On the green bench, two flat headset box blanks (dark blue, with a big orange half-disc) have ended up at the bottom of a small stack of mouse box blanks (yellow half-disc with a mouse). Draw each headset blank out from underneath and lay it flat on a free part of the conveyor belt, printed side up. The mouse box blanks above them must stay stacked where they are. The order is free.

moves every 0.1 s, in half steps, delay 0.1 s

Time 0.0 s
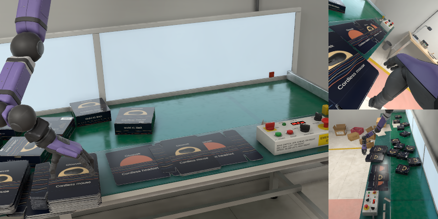C523 R425673538500600500596500528093t515490622i521603619m504605623r487605619l472601598e391587584

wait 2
Ri501500500r500493502l500498501
Ri502500500m501500500r500464501l501481507
Rm502500500r501442485l504457503
Rm502500500r503440464l509440482
Ri501500500r504463462l509453467
Rr503485473l507475471
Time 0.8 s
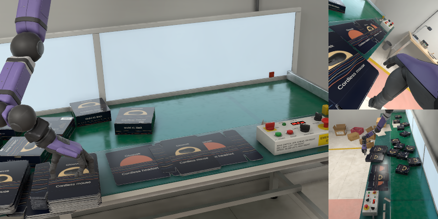C523 R425673538500600500596500528093t515490622i523603619m506605623r490539598l477546595e391587584

Rr501496488l502495487
Rr500499495l501499498
Rl501499497 B503500499
Rr500499498 B511500496
B523500491
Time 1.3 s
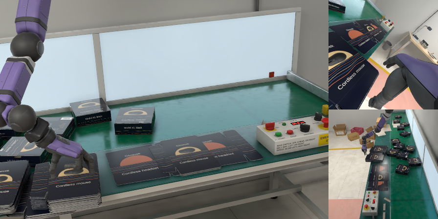C523 R426673538500600500596500528093t515490622i524603619m506605623r491532580l481533572e392587585

B535500486
Rr500500499 B545501482
B554502479
B561502476
B567503474
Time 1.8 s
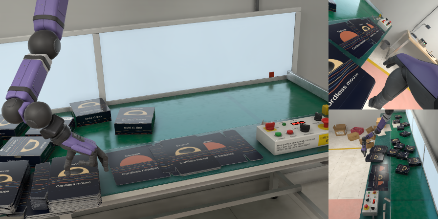C523 R440673543500600500597500522093t515490622i524603619m506605623r491531578l481532571e411587592

B570505472
B571507472
B569508472
B566509473
B561509475
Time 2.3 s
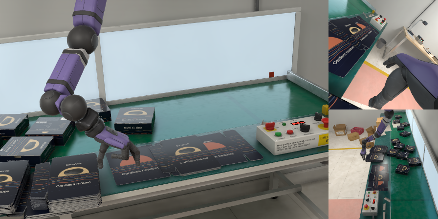C523 R464673552500600500599500513093t515490622i524603619m506605623r491531578l481532571e440587604

B554509478
B546509481
B524505485
B506501489
B497500494
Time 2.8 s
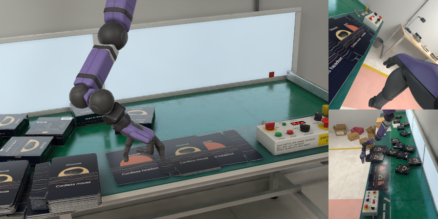C523 R479673558500600501600500506093t515490622i524603619m506605623r491531578l481532571e455587610

hold
hold
hold
hold
R540510503510508506500t500503500i500497501m500497500
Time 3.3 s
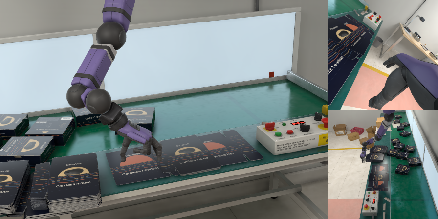C523 R477673558500600500600500505093t515490622i524603619m506605623r491531578l481532571e454587611

R581518508522514514500t500512500i500490503m500488500
R613524515527518518500t500512500i500490503m500488500
R606522516524520521500t500511500i500492502m500489500
R605520526521522521500t500512500i500489501m500488500
R607518531520524520500t500511500i500489501m500488500
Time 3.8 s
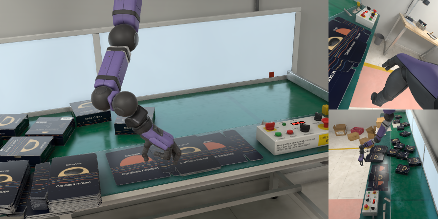C523 R497678562488597519599514493073t515504622i524592622m506591623r491531578l481532571e469591613

R604516539518524522500t500508500i500486501m500488500
R603516543517524520500t500506500i500494500m500495500
R601512549514526520500t500505500m500495500
R597512557512526519500t500505500m500496500
R594510562511526521500t500499500i500498500
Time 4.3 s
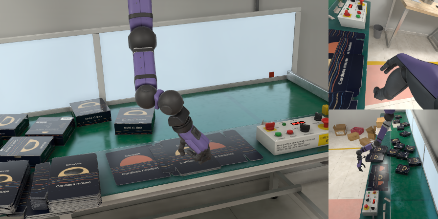C523 R523681573476590537591535476047t515516622i524579623m506578623r491531578l481532571e483595620

R589510566510528519500t501515496i499488499m500489497r500499497l501500498
R585508570507528519500t500502500i500496500m500499500r500500499l501500500
R581508575505528518500t499500500i500499500m500501500
R578506580504530517500t499495501i500503500m500505501r500500501
R573504584504530517500
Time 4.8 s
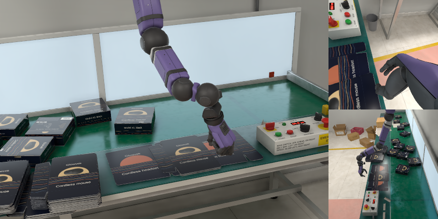C523 R544683591471582550575552459038t515521622i524574623m506573623r491531578l482532570e491598632

R565504590502530515500i500501500
R561502591501532514500
R553502597501532514500
R548500599501534514500
R543498602499534513500
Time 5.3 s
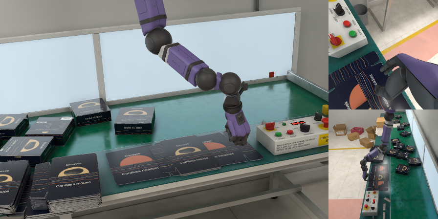C523 R560684615475577558553561441040t515520622i524575623m506575623r491531578l482532571e493601644

R535496606498534511500
R528496607496536510500
R520494606498536509500
R511494608498536509500
R503492605496536507500
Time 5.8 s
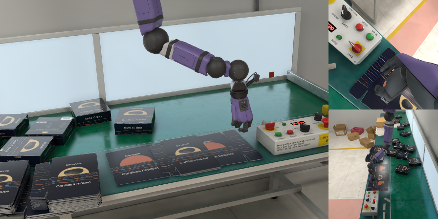C523 R567682642487577563526564427040t515520622i524575623m506575623r491531578l482532571e488602654

R495490605498538506500
R488488601498538506500
R479488596496538504500
R473488594497536503500
R464486589497536503500
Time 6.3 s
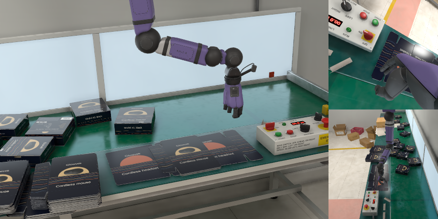C523 R565679668504579561498561421040t515520622i524575623m506575623r491531578l482532571e479603659

R464484577497534503500
R473490551499522501500
R488498519501510501500
hold
hold
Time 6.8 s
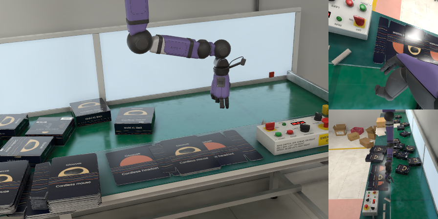C523 R559677681515580558481560422040t515520622i524575623m506575623r491531578l482532571e475603658

hold
R500504500
R500516500e500516500
R500532500e499534499
R500548500e500546500
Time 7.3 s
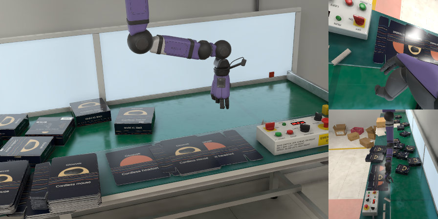C523 R559679681514580559481560423040t515520622i524575623m506575623r491531578l482532571e475606658

R500556500e500546500
R501554499e500546500
R501548499e500546500
R500544500e500546500
R500542500e499544499
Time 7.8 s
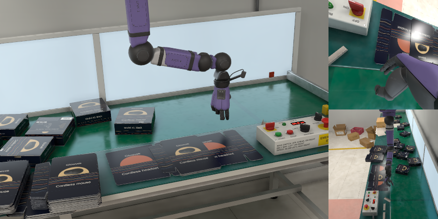C523 R559693681514580559481560423040t515520622i524575623m506575623r491531578l482532571e475618658

R500534500e497544500
R500520500e496534499
hold
hold
hold
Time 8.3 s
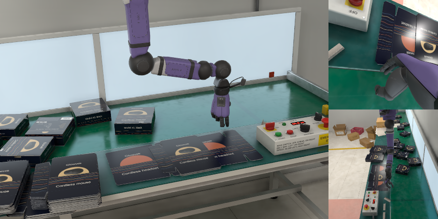C523 R559698681514580559481560423040t515520622i524575623m506575623r491531578l482532571e474625658

hold
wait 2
R501504496
R502508494
R502510491
R502508494
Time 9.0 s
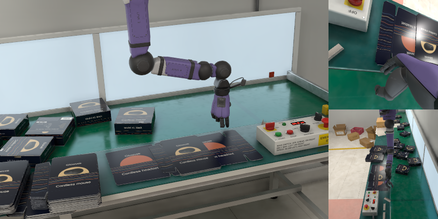C523 R559699680514580559481560423040t515520622i524575623m506575623r491531578l482532571e475625658

R501510496
R503510497
R501512499
R501510499
R500512500
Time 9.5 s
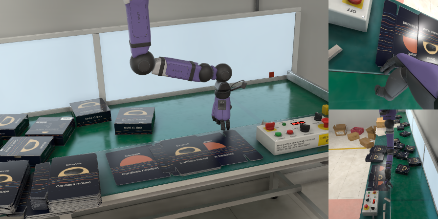C523 R560702679514580559481560423040t515520622i523575623m506575623r491531578l482532571e476625658

R499512501
R499498501
Ri501505501m501503501
hold
hold
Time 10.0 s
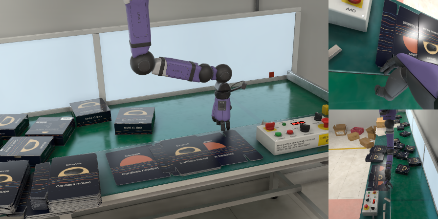C523 R560702679514580558481560422040t515520622i523574623m506575623r491531578l482532571e476625658

hold
hold
R506502484
R515504468
R523502456i501503500
R523502456
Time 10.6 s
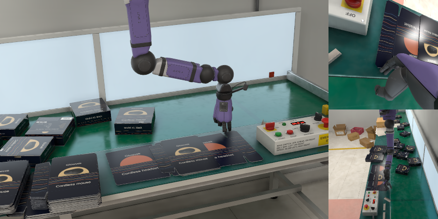C523 R562702674514580559481560423039t515520622i523573623m507574623r491531578l482532571e477625659

R521502455i501505499
R520502459m499501500
R514500472i501506500m499502500
hold
Ri500505501
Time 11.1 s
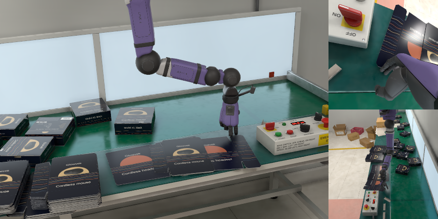C523 R566702666514580559481560423040t515520622i524574622m506575623r491531578l482532571e481624658

Rm501501500
Ri500506500
R500488497500498500500t500491500i500516499m501509500
R498462493500494500500t500489500i501521499m500512500
R504452471499484499500i500519498
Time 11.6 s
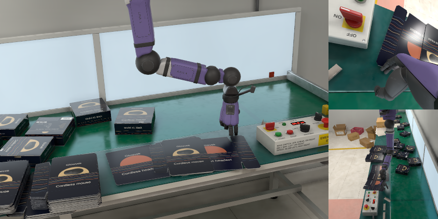C523 R566699665513580559482560422057t515513622i524587623m507583623r491531578l482532571e480625658

R511468443500472500500i500509499m500504500
R518488420500462500500i500495501
R520496408500460500500i500491501
R519498410500460500500i500492501
R519498410500460500500
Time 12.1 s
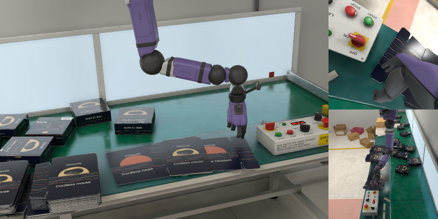C523 R570695647495579560506561421063t515509622i524588623m507587623r491531578l482532571e487624656

R519498412497460500500
R517498411497460500500
R518498414499460499500
R519498410500460500500
R519498412500460500500
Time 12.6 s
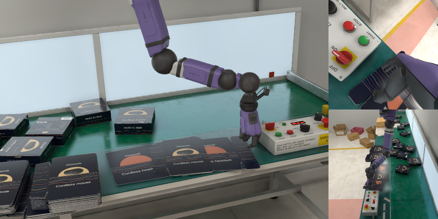C523 R573694624475580555533561428063t515509622i524587623m507587623r491531578l482532571e500621648

R520498414499460501500
R518500414497460500500
R518504414499460499500
R516512413499460499500
R518520414500460500500
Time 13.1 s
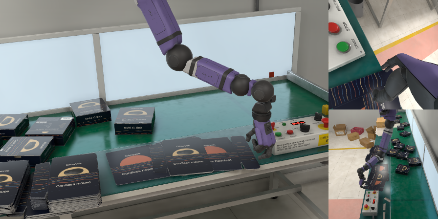C523 R578695602458580543556560443063t515509622i524587623m507587623r491531578l482532571e514613635

R515518435500468500500
R506510466
hold
hold
hold
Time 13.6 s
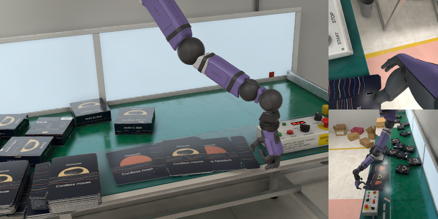C523 R579698593452580537564560452063t515509622i524587623m507587623r491531578l482532571e521607627

R492514506t500502500i500494500m500496500
R484530512t500503500i500493500m500495500
R476540518500502500500t500503500i500493500m500495500
R477538517t500503500i500494500m500495500
R477538517t500503500i500494500m500495500
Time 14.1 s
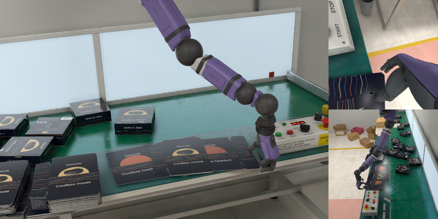C523 R575704596452580537563560451053t515512622i524579623m507581623r491531578l482532571e519609629

R480536514500502500500t500503500i500495500m500495500
R488524508t500503500i500495500m500495500
R495508503t500504500i500496500m500495500
R500500500t500504500i500496500m500496500
Rt500504500i500496500m500496500
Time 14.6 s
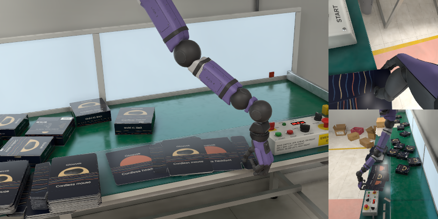C523 R572709598453580538563560451040t515517622i524571623m507573623r491531578l482532571e518610630

Rt500504500i500496500m500496500
Rt500504500i500498500m500496500
Rt500505500i500502500m500496500
Rt500499500m500496500
Rt500499500m500496500
Rm500496500
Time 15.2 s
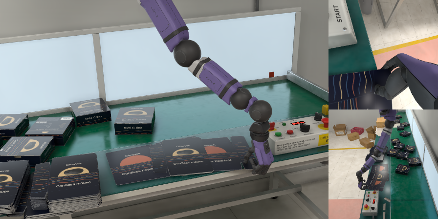C523 R573709598453580538563560451033t515520622i524571623m506566623r491531578l482532571e518610630

Rm500496500
Rm500496500
Rm500496500
Rm500496500
Rm500496500
Rm500495500
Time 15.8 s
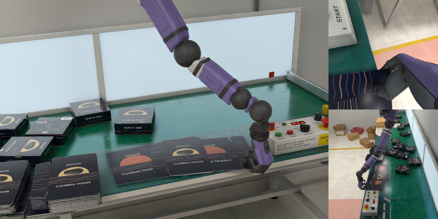C523 R573709598453580538563560451030t515520622i524571623m506559623r491531578l482532571e518610630

Rt500506499i500498500m500499499
Rt501515497i499494499m499495497r500499497l501500498
Rt502523494i499490498m499492495r500499496l502499496
Rt502522493i499490498m499490495r500499496
Rt503523493m499490496r500499496l502500496
Rr500499496l502500496
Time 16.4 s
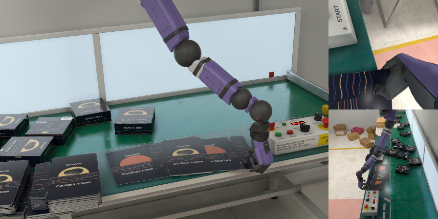C523 R572709598452579538562561451021t514524621i524565622m506555621r492530575l483531567e519609629

R500502500497500497500r500499496l501499496
R500502500r500499496l501499496
Rr500499496l501500496
R503498500r500499496
R510480501r500499496l500500498
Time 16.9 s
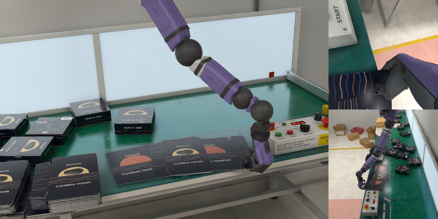C523 R572709598451578538562562452019t514525621i523564622m505555621r492528569l484530560e519609629

R520460502
R528446501r500500497l500501499
R534442501
R536440502t503518494i499493499m500489496r500500497l500501499
R537438503
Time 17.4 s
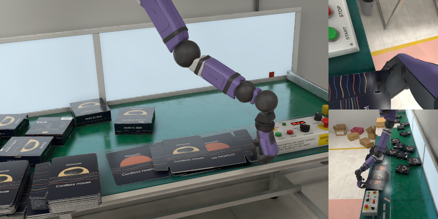C523 R578698598452579538562561451010t515532620i523561621m505552621r492528566l483531557e518610632

R541438502
R547440501t503517495i499495499m500491496r500501498
R555444504
R560448505t503516494i500496499m500488494
R560446505t503517494i500495499m500486494
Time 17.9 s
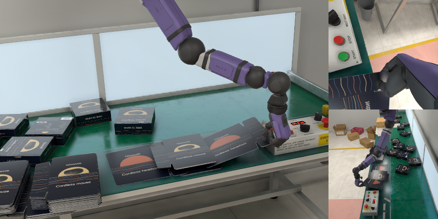C523 R590683599452580537563560451003t514535620i522556621m505551622r492528564l483531556e525606631

R551438505
R525422508t502517494m499485493
R491412513t502519493i500496499m498484492
R460406518
R444404517t501519493i499494498m498487493
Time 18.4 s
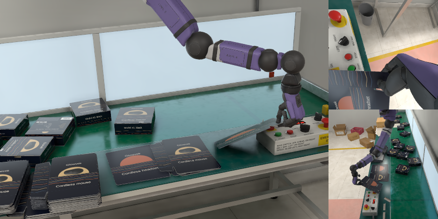C523 R596664602453580537563560451000t515536621i523552620m506547622r492529564l483531556e526606632

R442406518498500496500
R443412516497500492500
R446420516489500482500
R454434513486500477500t500520492m498490494
R469460510489500482500
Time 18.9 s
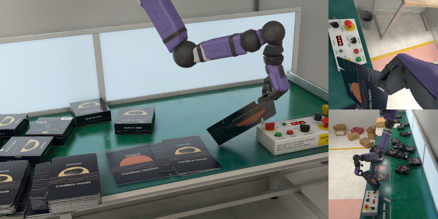C523 R583642605461586532568550447000t516537621i522551620m506545622r492529564l483531556e512615638

hold
hold
hold
hold
hold
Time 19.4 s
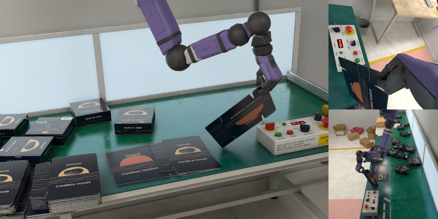C523 R581639606466589530571545446000t516537622i522551620m506546622r492529564l483531556e511616639

hold
R500492500e500490500
R500476500e500476500
R500458500e500462500
R500446500e503454497
R500444500e504452498
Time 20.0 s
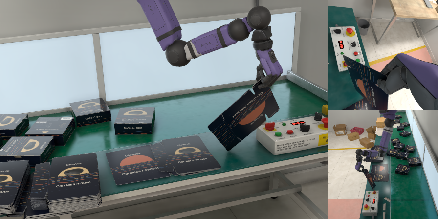C523 R580631606466589530571545446000t516537622i522551620m506545622r492529564l483531556e511609639

R500450500e501454499
R497456500t499520491m498491495e500456500
R500458500e500456500
R500460500e500456500
R500468500e496458502
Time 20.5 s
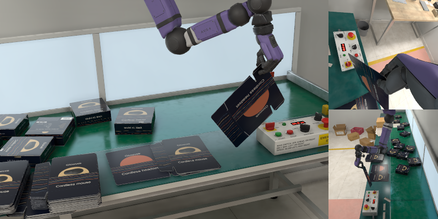C523 R581619606466589530571545446000t516537622i522551620m507545622r492529564l483531556e511598639

Re495472503
R500496500
hold
hold
hold
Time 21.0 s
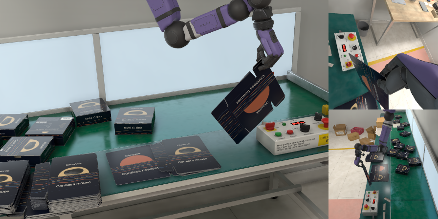C523 R580617606466589530571545446000t516537622i522551620m507545622r492529564l483531556e510594640

Rt498520490m498492495
R494498519500498497500
R481498561498494493500
R466502598498490490500
R461502613498490490500
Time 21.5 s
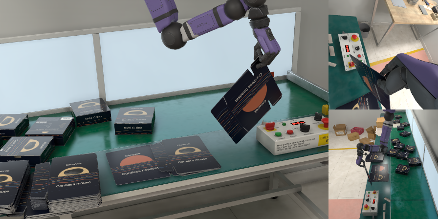C523 R577617616469591527575541448000t515537621i522551620m506545622r492529564l483531556e504598645

R464500610499490492500
R465498608502490494500
R464500610504490496500
R463502608505490497500
R460504609507490498500
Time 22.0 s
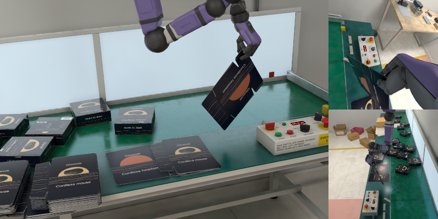C523 R567617644472593525581537455000t515537621i522551620m506546622r492529564l483531556e488602656

R458504604508492499500
R455504605508492499500
R452506602509494502500
R448508601510494504500
R446510600510494504500t497520491m499492496
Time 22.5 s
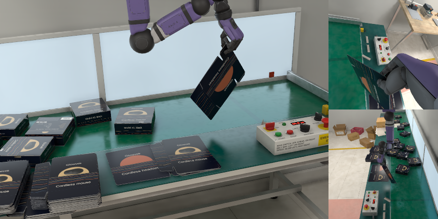C523 R555619670470591529584540463000t515537621i522551620m506546622r492529564l483531556e474603658

R444510600509496505500
R441512597510496506500
R439512596510498506500
R436514593509498508500
R436514593508498509500
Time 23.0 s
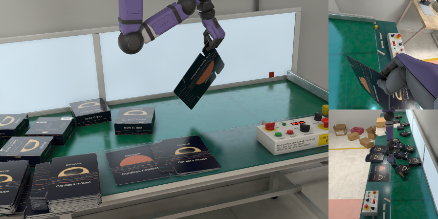C523 R540622695465587534583546468000t515537622i522551620m506546622r492529564l483531556e465602654

R435514592508498512500
R435514592506500511500
R436516593506500511500
R436518593503500511500
R439522593502500513500
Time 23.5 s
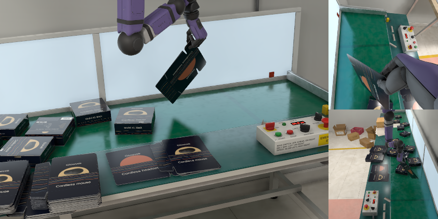C523 R522625718457582537579554471000t515537622i522551620m506546622r492529564l483531556e468602650

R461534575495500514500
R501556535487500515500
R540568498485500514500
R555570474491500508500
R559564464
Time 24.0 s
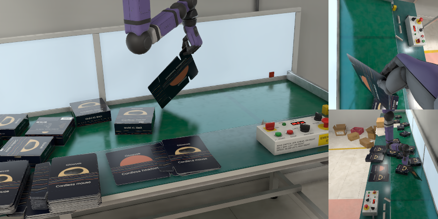C523 R524638724449580530573559466000t515536622i522550620m506545622r492529564l483531556e474603656

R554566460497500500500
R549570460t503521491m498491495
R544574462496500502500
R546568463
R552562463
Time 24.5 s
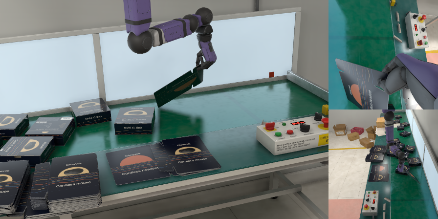C523 R537654715447580529572560465000t518538621i522552620m507546622r492529564l483531556e476603658

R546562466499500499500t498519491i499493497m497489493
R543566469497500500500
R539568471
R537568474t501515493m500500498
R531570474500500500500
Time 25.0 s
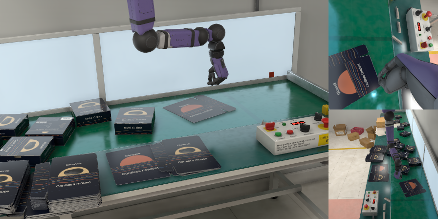C523 R548671707447580527572560465000t517544619i523553620m506541619r492529564l483531556e481603661

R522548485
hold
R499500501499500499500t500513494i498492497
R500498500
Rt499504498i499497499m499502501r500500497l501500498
